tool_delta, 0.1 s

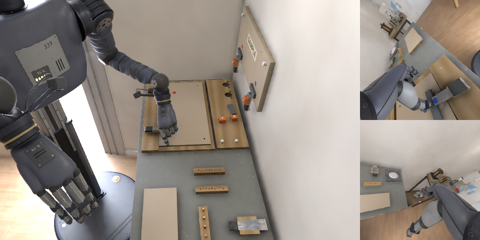R -217 481 274, 0 100 0, 77 0 -63, 96, tips 15 -12 123, 21 106 124, 4 106 125, -13 107 122, -28 104 102. L -63 873 757, 17 99 2, -5 -2 100, 50, tips 17 -4 125, 15 -94 125, 7 -44 74, -10 -40 66, -22 -39 59. Base. Camera 1783, -1 72 69, 100 1 0

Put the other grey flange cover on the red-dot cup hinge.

R496499500500500500500 L502498498501500500503t499503500i500501500m500500500r500500500l500500500 B500500500
